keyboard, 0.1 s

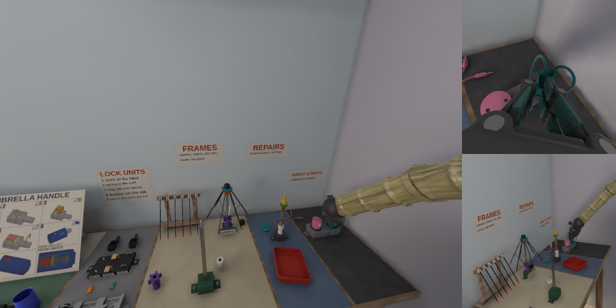R 532 597 690, 42 70 57, 81 -1 -59, 13. Base. Camera 707, 0 33 95, 100 0 0

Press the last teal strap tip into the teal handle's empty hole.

> r3 z11
